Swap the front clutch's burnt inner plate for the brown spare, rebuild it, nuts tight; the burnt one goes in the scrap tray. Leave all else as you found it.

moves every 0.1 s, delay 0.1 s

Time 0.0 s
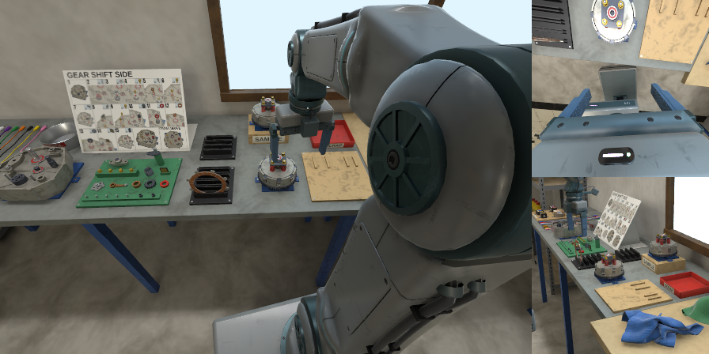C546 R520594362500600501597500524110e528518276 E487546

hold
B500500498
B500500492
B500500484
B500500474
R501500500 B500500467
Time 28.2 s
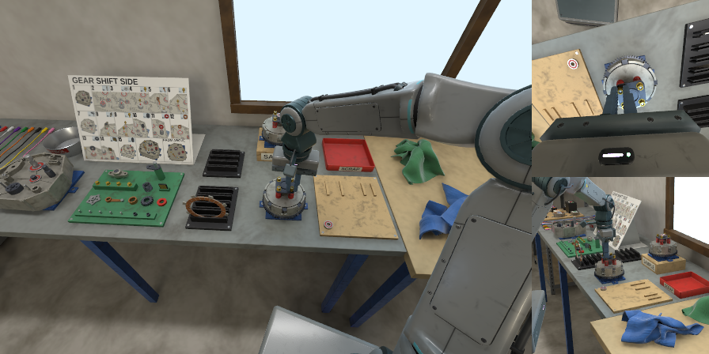C546 R518626363500600501400500506009e570534299 E521546

R501501501500499500500
hold
R501501501500501500512
hold
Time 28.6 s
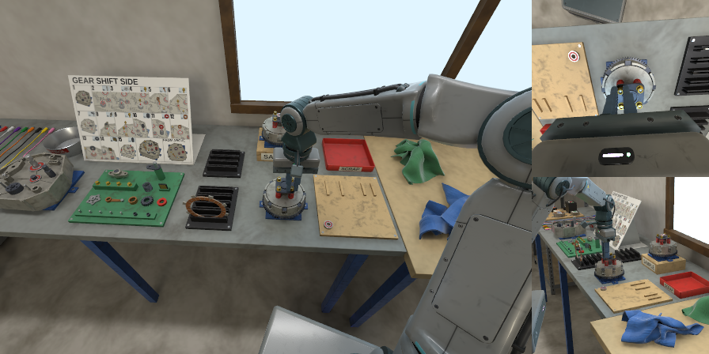C546 R518626363500600501400500502017e570535299 E521546

R500501500
hold
R499500499500504500500
R500500500500525500500
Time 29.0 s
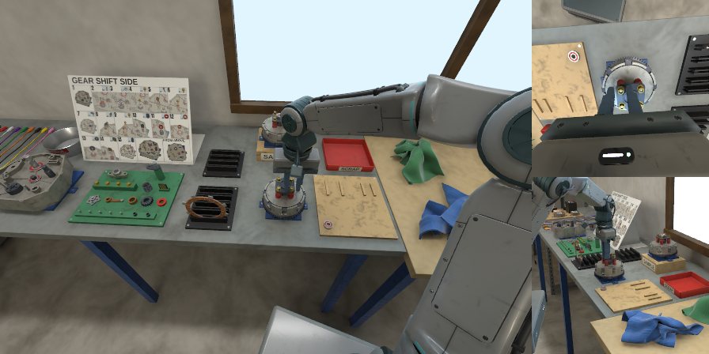C546 R518626363500600501400499505021e570534299 E521546

R500500500500547500500
R500499500500558500500
R500499500500560500500
R500500500500560500500
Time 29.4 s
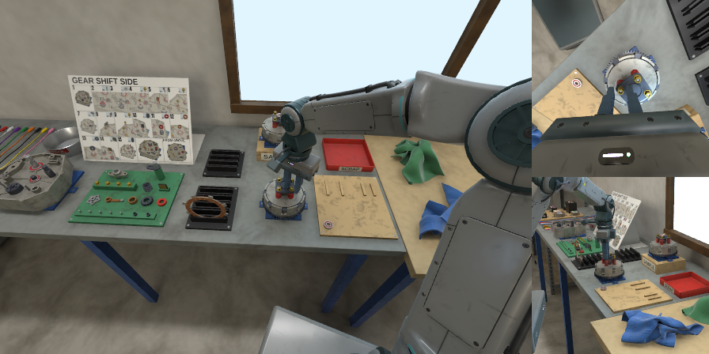C546 R518626363500600501433499574021e562531295 E521546

R500500500500560500500
R500500500500560500500
R500500500500560500500
R500500500500560500500
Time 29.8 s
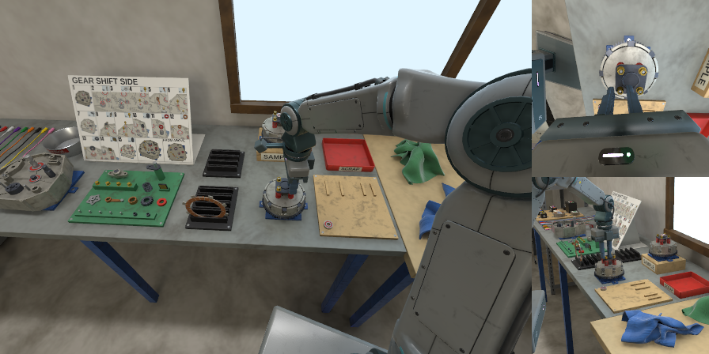C546 R518626363500600501515499599021e555528293 E521546

R501500500500560501500
R501499500500560501500
R500500500499560500500
R499500500499560500500
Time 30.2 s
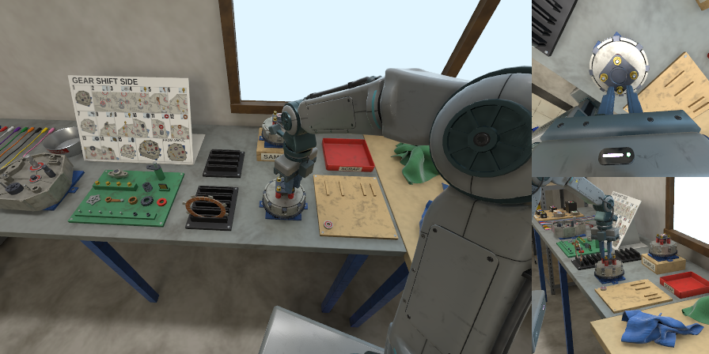C546 R518626363499600501587500550021e549527291 E521546

R500500500500560500500
R501499500500560500500
R500500500500560500500e495499498
R500500500500560500500
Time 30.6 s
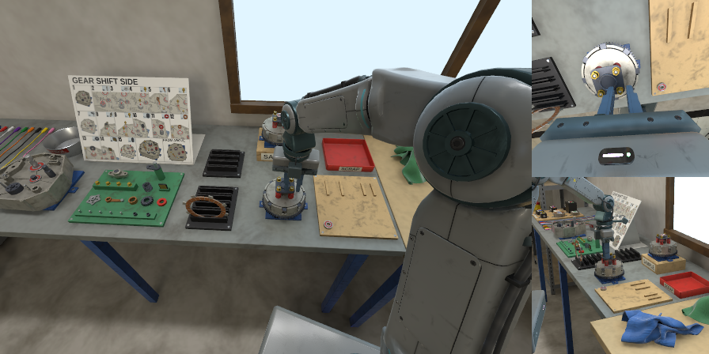C546 R518626363500600501593501464021e546526290 E521546

R501500500500560500500
R500500500500560501500
R499500500500560501500
R500500499500560500500
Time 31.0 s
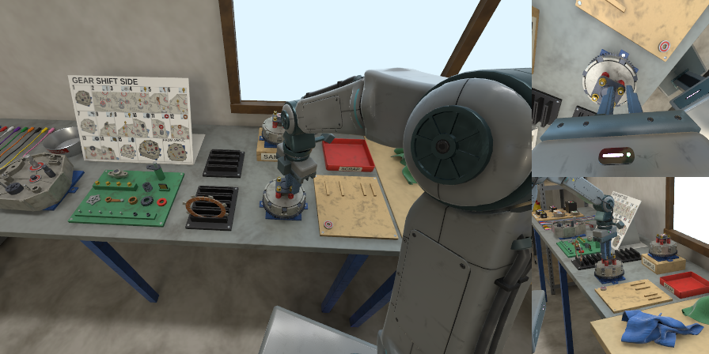C546 R518626363499600501530501405021e542526289 E521546

R500500500500559500500
R500500500500553500500
R501499500500543500479
R500499500500525500500
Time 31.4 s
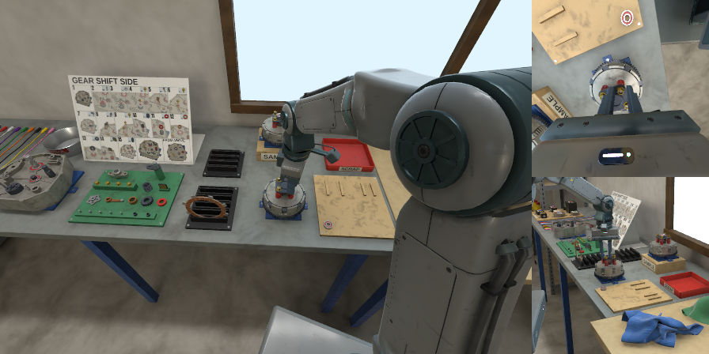C546 R518626363500600501455501411016e539526288 E521546

R500500500500509500500
hold
R500500501500496500500
R500500501500475500500
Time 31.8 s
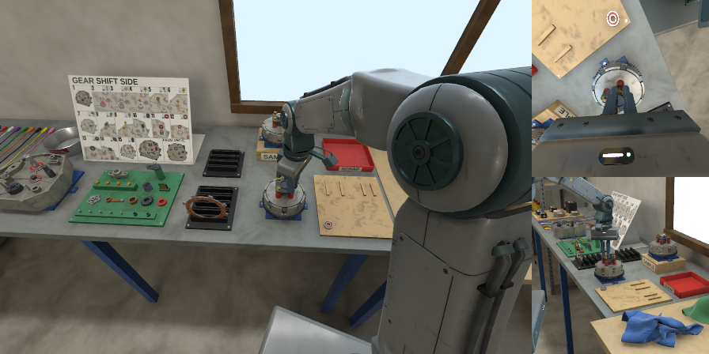C546 R518626363500600501449501414009e539526288 E521546

R500500501500452500500
R500500501500441500500
R500500501500439500500
R500500500500439500500
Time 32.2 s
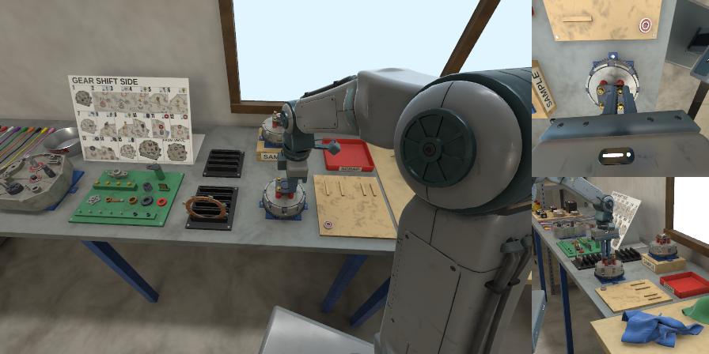C546 R518626363500600501524501403009e542526289 E521546

R500500500501438500500
R500500500501439500500
R500500500500440500500
R500500500500440500500
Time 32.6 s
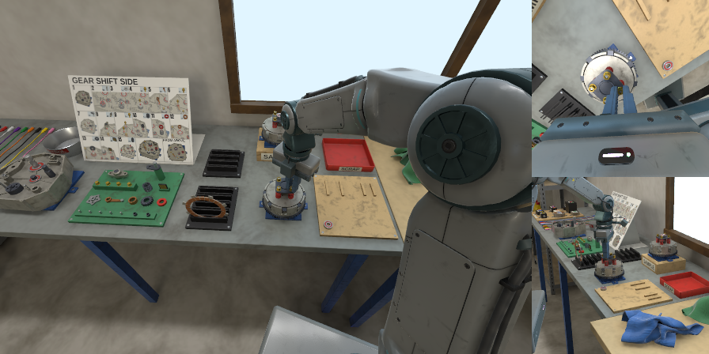C546 R518626363500600501591501459009e545526289 E521546

R500500500500440500500
R500500500500440500500e513502505
R501500499500440499500
R501500499500440499500
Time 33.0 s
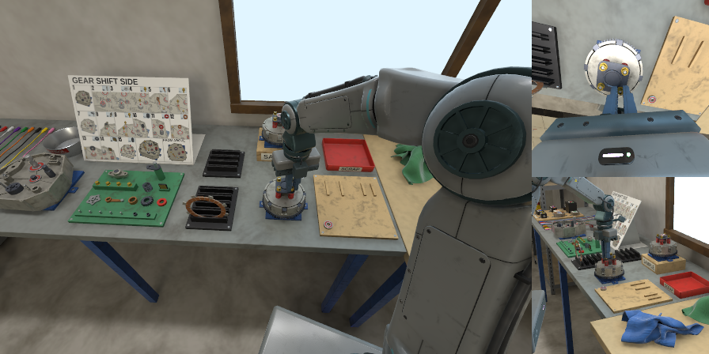C546 R518626363499600501589500545009e550527291 E521546

R501501499500440500500
R501501499500440500500
R501501500500440500500
R501501500500439499500
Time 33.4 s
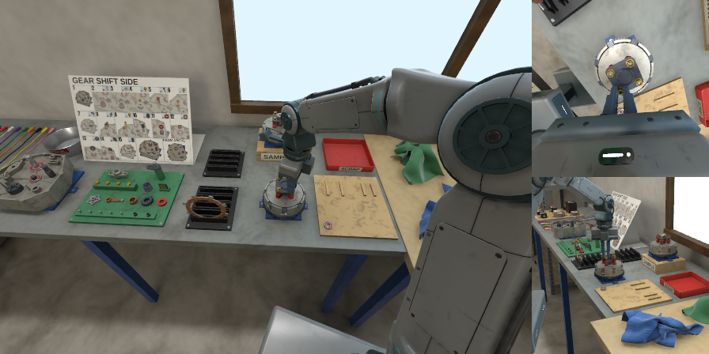C546 R518626363499600501521500598009e555528293 E521546

R501501500501440499500
R501501500501440500500e518506506
R501501500500440500500
R501501500500440500500
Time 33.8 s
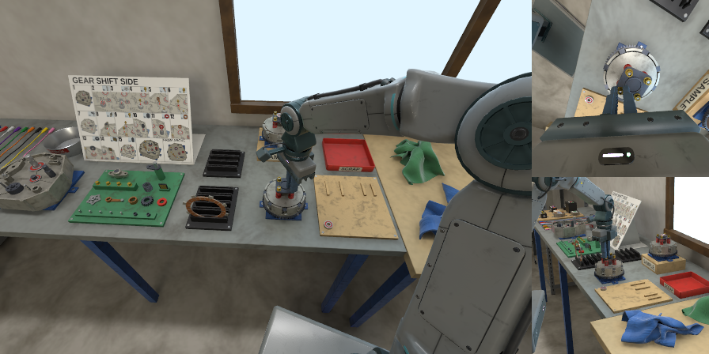C546 R518626363500600501437499577009e562530295 E521546

R501501500500441500500
R501501500500447500500
R501501500500456500500
R501501500501474500500
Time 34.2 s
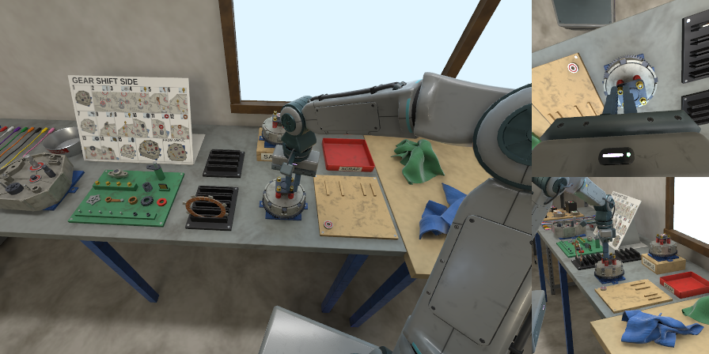C546 R518626363499600500401499510009e569534299 E521546

hold
hold
hold
R501501500500500499512
hold
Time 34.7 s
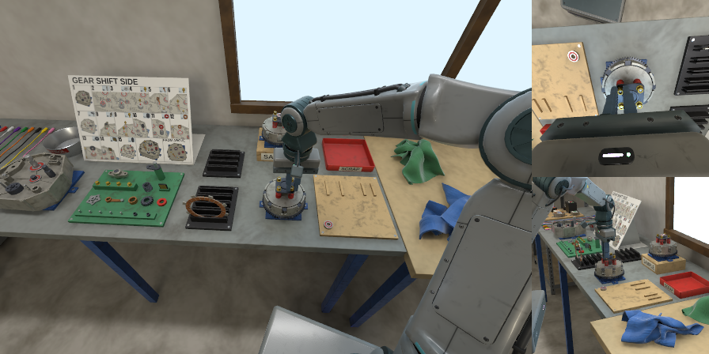C546 R518626363499600501400499502009e570534299 E521546

hold
R499500500
R499499500500514500500
R500500500500538501500
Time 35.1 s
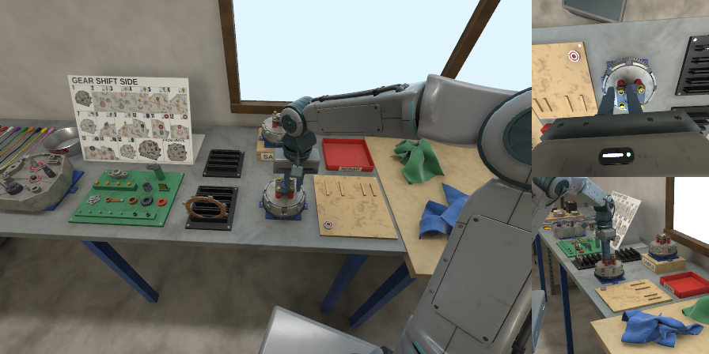C546 R518626363500600501400500504021e569534299 E521546

R500500500500554501500
R500500500499559500500
R500499500499560500500
R500499500500560500500
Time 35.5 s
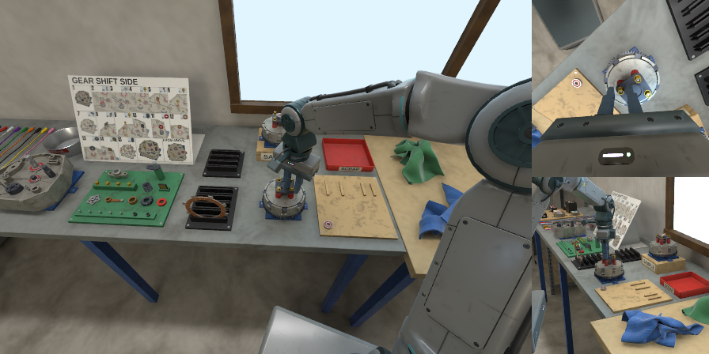C546 R518626363499600500432499574021e561530295 E521546

R500500499500560500500
R500500500500560500500
R500500501500560500500
R500500500500560500500
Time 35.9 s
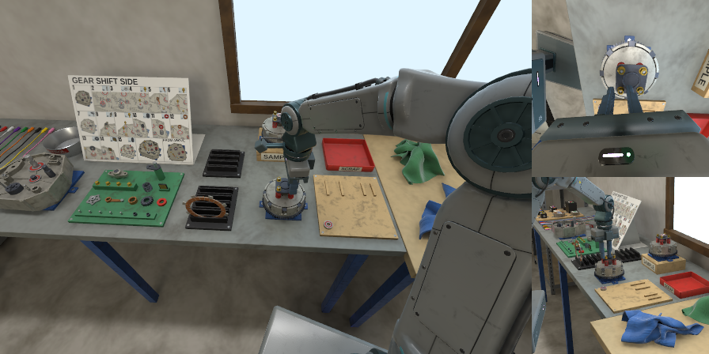C546 R518626363500600501515499599021e554528292 E521546

R500500500500560500500
R500500500500560500500
R500500500500560501500
R500500500500560501500
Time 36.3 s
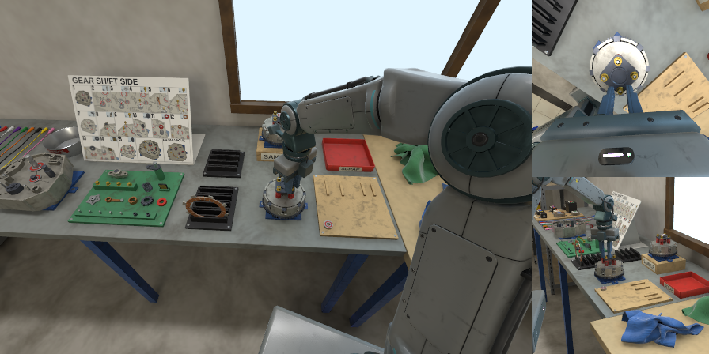C546 R518626363500600501586500550021e549527290 E521546

R501500500499560500500
R500500500499560500500
R500500500500560500500
R500500500500560500500
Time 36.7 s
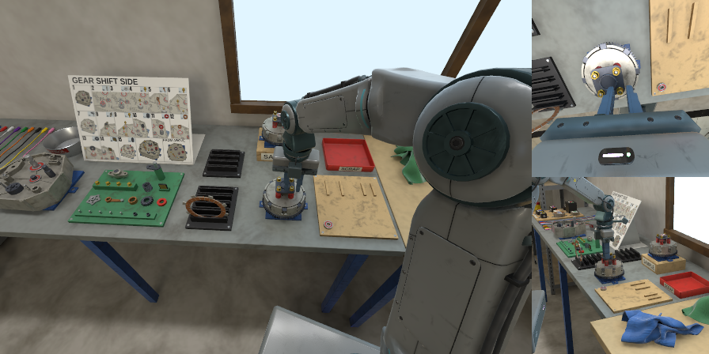C546 R518626363500600501593501464021e544526289 E521546

R500500500500560501500
R500500500500560500500e496499498
R500499499500560500500
R501500500500560500500
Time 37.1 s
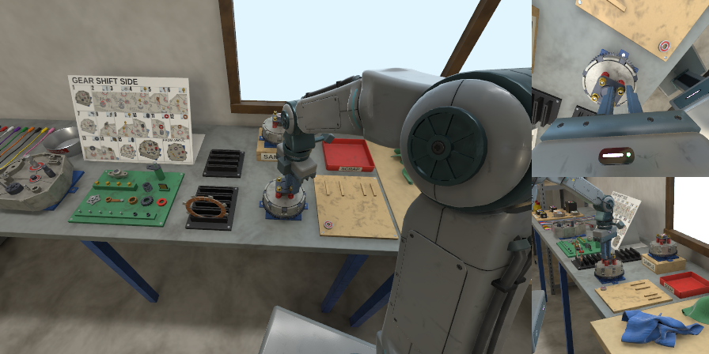C546 R518626363500600501530501405021e542526289 E521546

R500500500500556500500
R500500500500550500500
R500499500500535500479
R501500500500517500500
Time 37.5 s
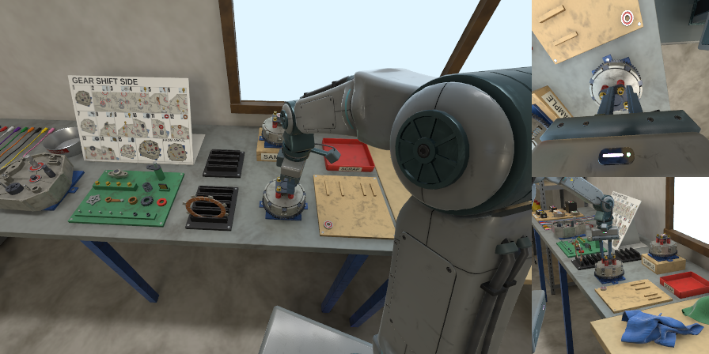C546 R518626363500600501455501411021e539526288 E521546

hold
hold
R501500501500486500500
R500500500500462500500
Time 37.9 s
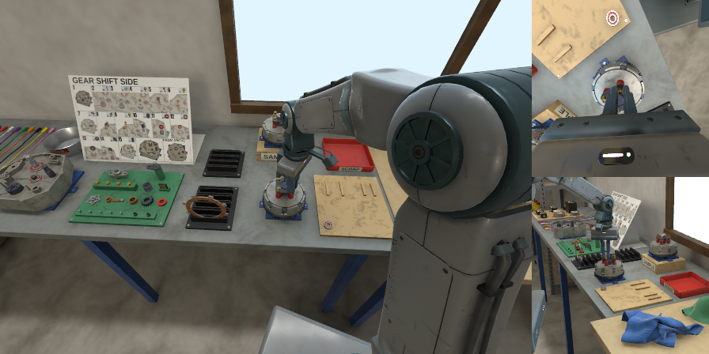C546 R518626363500600501449501414009e539526288 E521546

R500500500500445500500
R500500500500440500500
R501500500500440500500
R501500500500440500500
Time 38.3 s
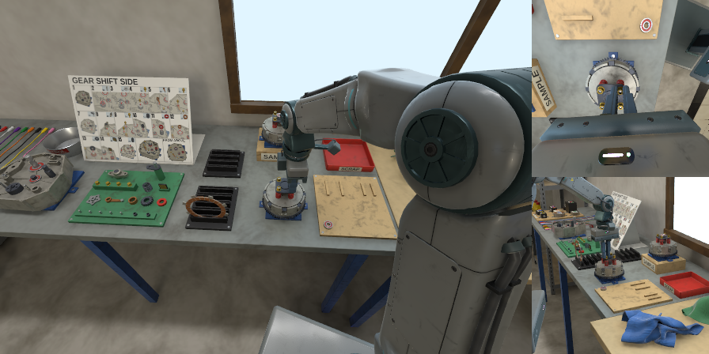C546 R518626363500600501525501403009e542526288 E521546

R501500500500440500500
R501500500501440500500
R501500500501440500500
R501500500500440500500
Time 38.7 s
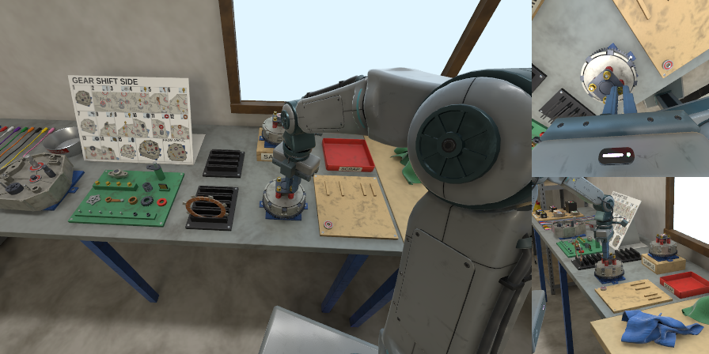C546 R518626363499600501591501459009e546526289 E521546

R501500500500440499500
R501500500501440499500
R501500500500440500500e513502504
R501500500500440500500
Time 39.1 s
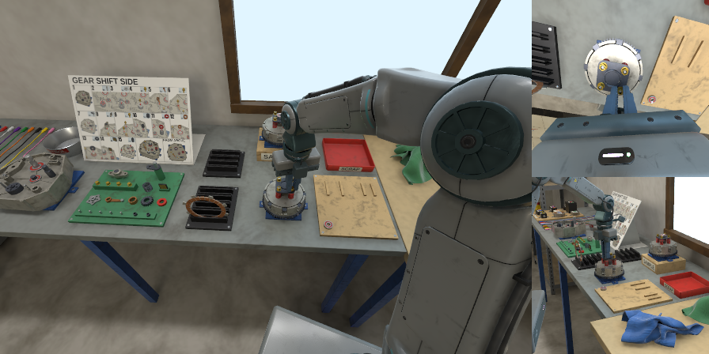C546 R518626363499600501589500545009e550527291 E521546

R501500500500439500500
R501500500501439499500
R501500500501440499500
R501500500501440500500
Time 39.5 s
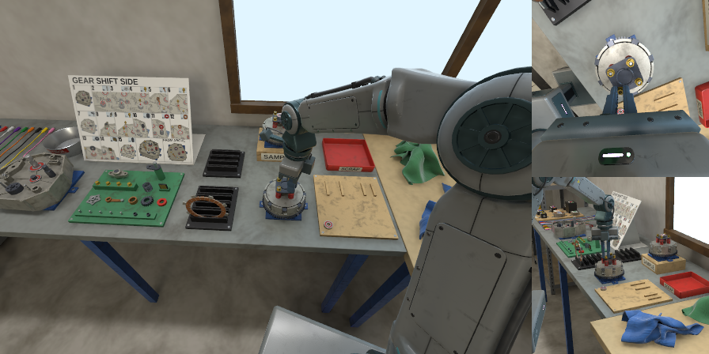C546 R518626363499600501520499598009e555528293 E521546

R500500500500440500500
R500500500500440499500e518506508
R501500500500440500500
R501500500500440500500
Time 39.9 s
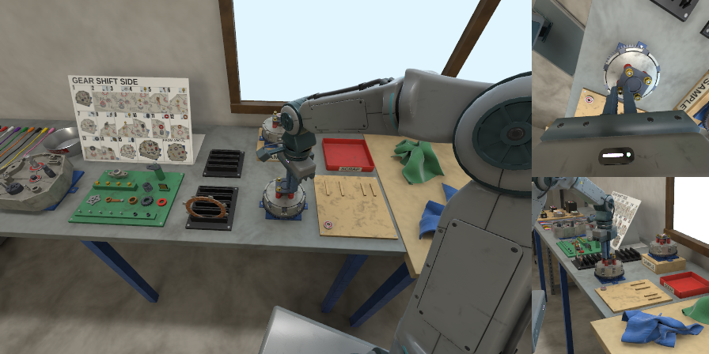C546 R518626363500600501436499577009e562531296 E521546

R501500500501444500500
R501500500501451500500
R501500500500465500500
R501500500500483500500
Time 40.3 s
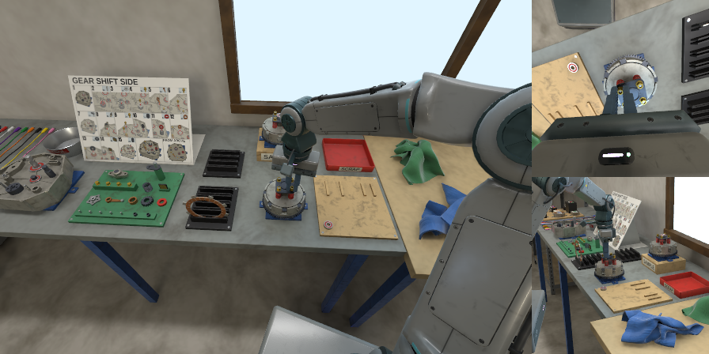C546 R518626363499600501401499511009e569534299 E521546

hold
hold
R501500500500501500512
hold
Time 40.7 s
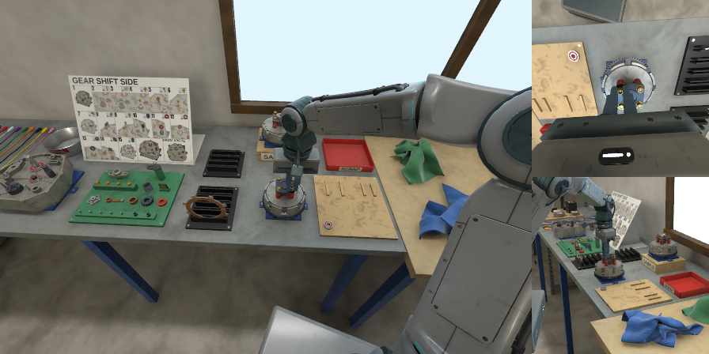C546 R518626363499600501400499502009e570534299 E521546

hold
R499500499
R499500499500504500500
R500500500500525500500
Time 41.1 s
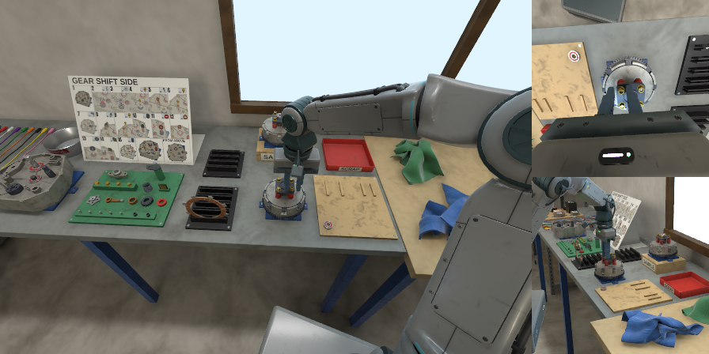C546 R518626363499600501400499503021e569534299 E521546

R500500500500548500500
R499499500500558500500
R500499500500560500500
R500500501500560500500
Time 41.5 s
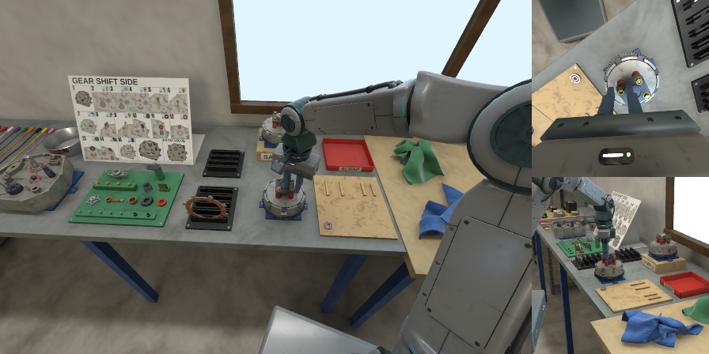C546 R518626363500600501425499566021e561530295 E521546

R500500500499560500500
R500500500500560501500
R501500500500560500500
R500500499500560500500
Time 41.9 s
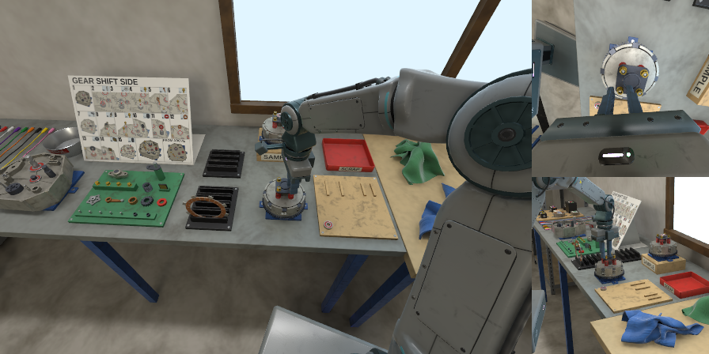C546 R518626363499600501504499600021e554528292 E521546

R500500500500560500500
R500500500500560500500
R500500500500560501500
R500500500500560501500
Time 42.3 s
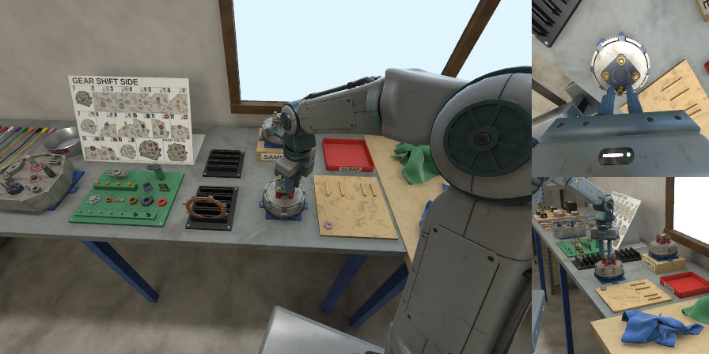C546 R518626363500600501581500559021e549527290 E521546

R501499500499560500500
R500500500499560500500
R500500500500560500500
R500500500500560500500
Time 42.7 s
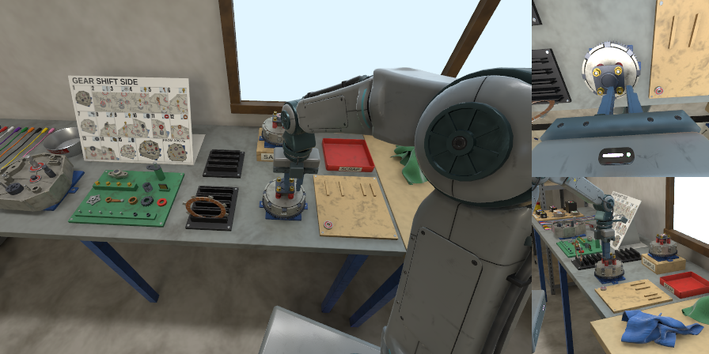C546 R518626363500600501597501474021e545526289 E521546

R500500500500560501500
R500500500500560500500
R500499500500560500500e496500498
R500499500500560500500
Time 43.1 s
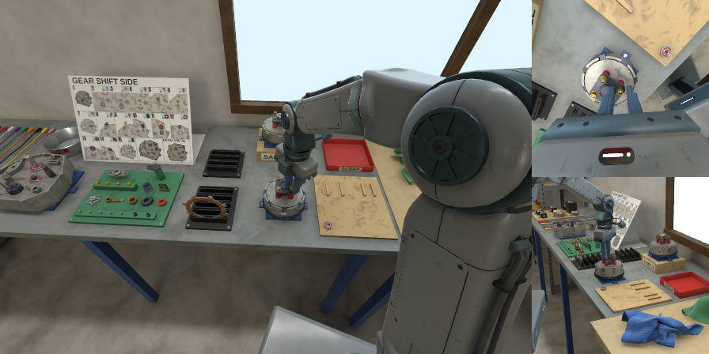C546 R518626363500600501540501409021e542526288 E521546

R501500500500559501500
R500500500500553501500
R500500500500543500479
R500500500500525500500
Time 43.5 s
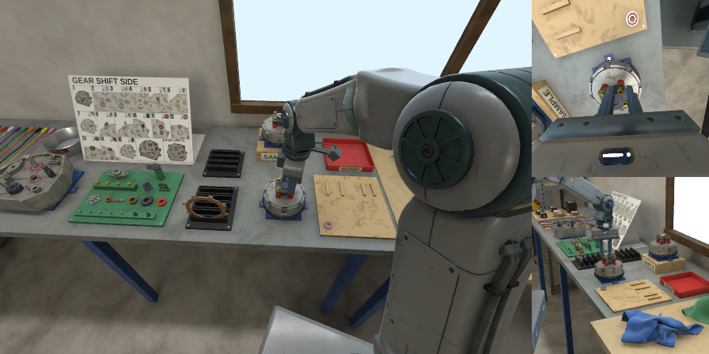C546 R518626363499600501461501408021e539526288 E521546

R500500500500509500500
hold
R500500501500496500500
R500500501500475500500
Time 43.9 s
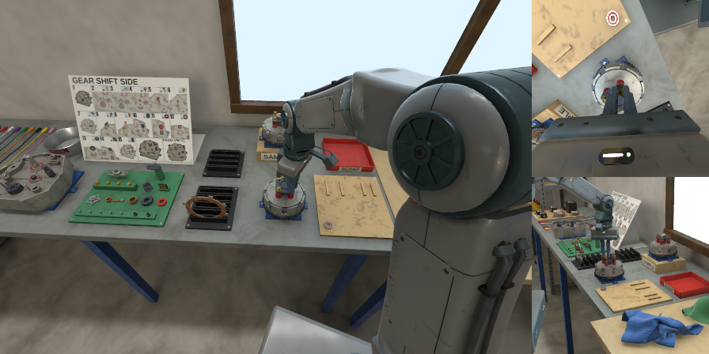C546 R518626363500600501448501415009e539526288 E521546

R500500501500452500500
R500500501500441500500
R500500500501439500500
R500500500501439500500
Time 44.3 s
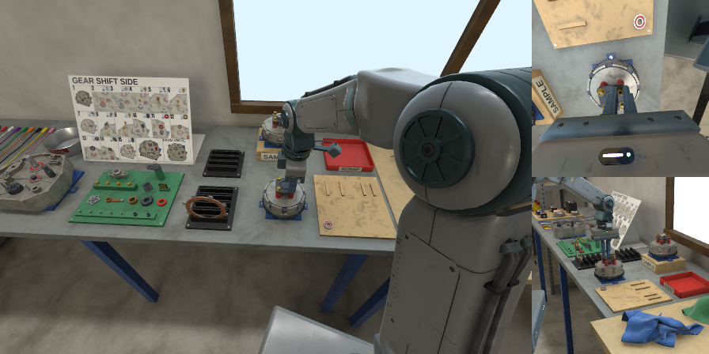C546 R518626363499600501513501401009e542526288 E521546

R500500500500439500500
R500500500500439499500
R500500500500440500500
R500500500500440500500
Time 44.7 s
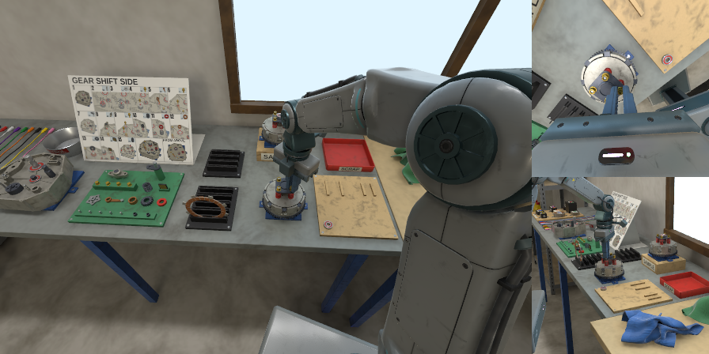C546 R518626363500600501586501449009e545526289 E521546

R500500500500440500500
R501499500501440500500
R501499500501440500500
R501499500500440500500
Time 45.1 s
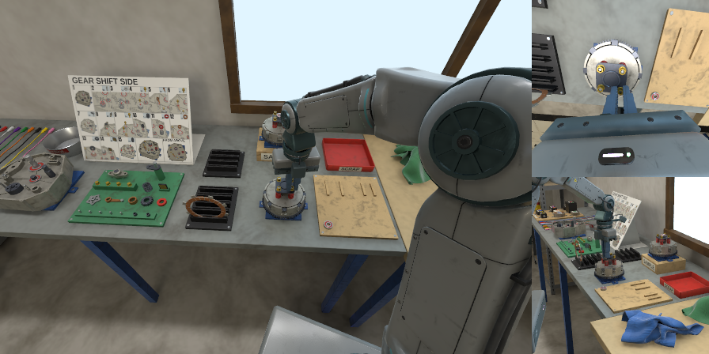C546 R518625363499600501594501535009e549527290 E521546

R501499500500440499500e514503505
R501499500501439499500
R501499500501439500500
R501499500500440500500
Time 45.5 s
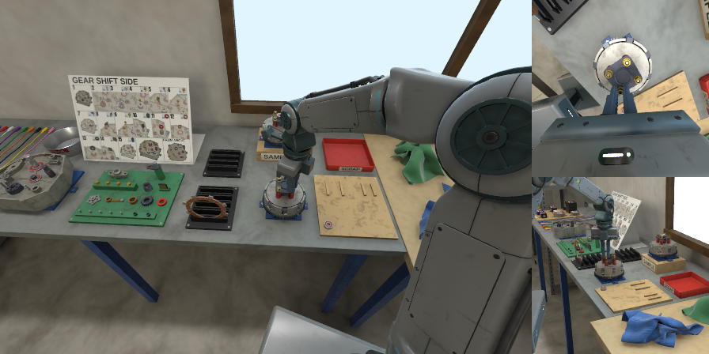C546 R518625363499600501531499595009e555528292 E521546

R501499500500440500500
R501499500501440500500
R501499500501442500500
R501499500500448500500
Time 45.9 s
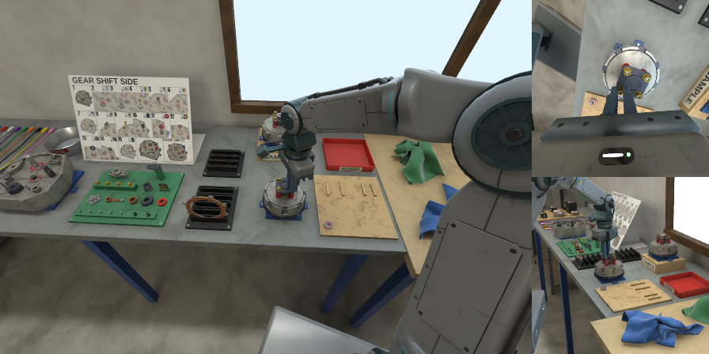C546 R518625363499600501446499584009e561530295 E521546

R500499500500457500500
R500499500500475500500
R501498500
hold
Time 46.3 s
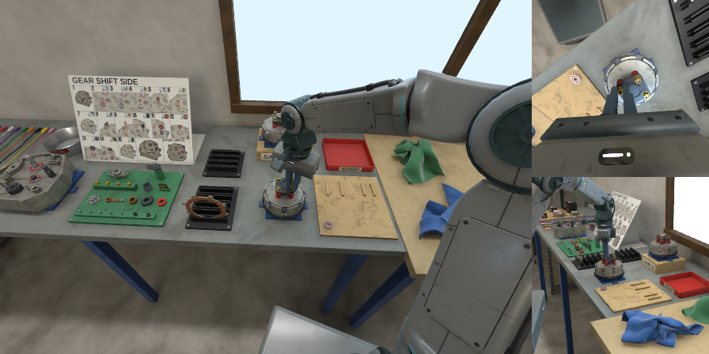C546 R518625363499600500412499547009e564531296 E521546

hold
R500500500501500499500
hold
R500500500500500500500
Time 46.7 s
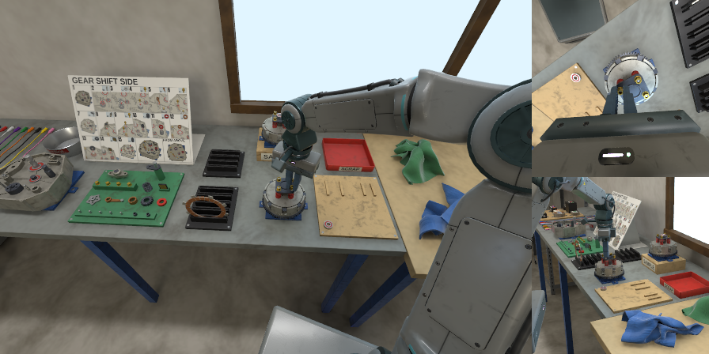C546 R518625363500600501412499547009e564531296 E521546

R500499500
R500496500
R501493500500501500500
R504492499500505500500
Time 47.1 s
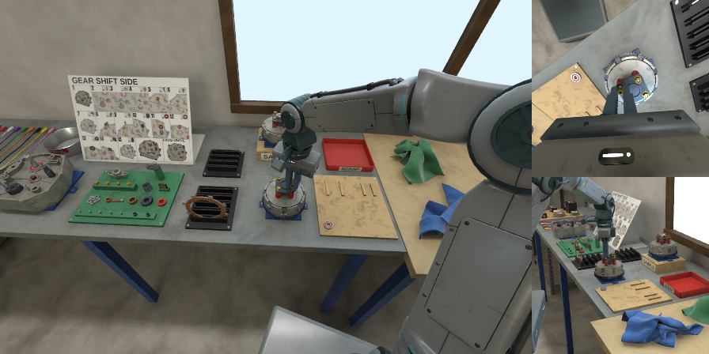C546 R518624363500600501412499547009e564531295 E521546

R509494499500512500500
R518497499500526500500
R526499498500540500500
R531500497500547500500
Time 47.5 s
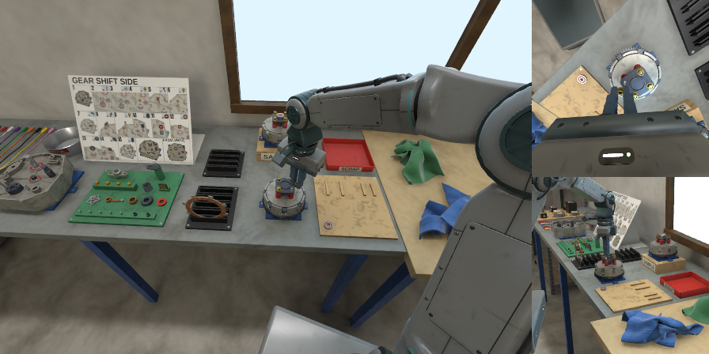C546 R524622363500600501428499570009e562528290 E521546

R533501498500549499500
R532503498499550499500
R529506498499551500500
R524510498500551500500
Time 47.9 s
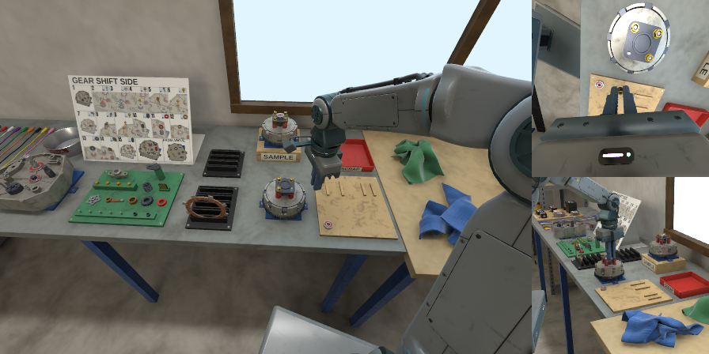C546 R538622362500600500494500600009e561526285 E521546

R519514498500551499500
R514519499500551499500
R510524500500551500500
R506529500500551500500
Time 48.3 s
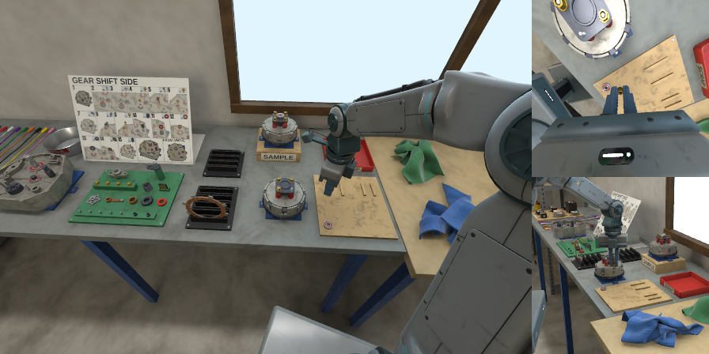C546 R545629361501600500565500576009e559526287 E521546

R502532499500551500500
R500531500500548500500
R499529499500543500500
R500524500500528500500
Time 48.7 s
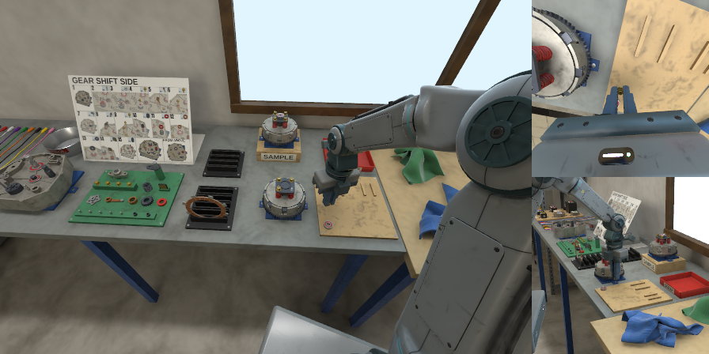C546 R546643361500600500599500513009e557529294 E521546

R500517500500512500500e502505510
R500508500e504503505
hold
hold
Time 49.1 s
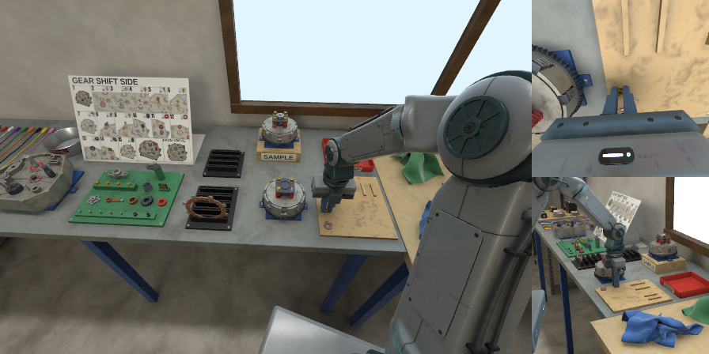C546 R546649361500600500600500495009e558531297 E521546

hold
R500500500500500500512
hold
R500500500
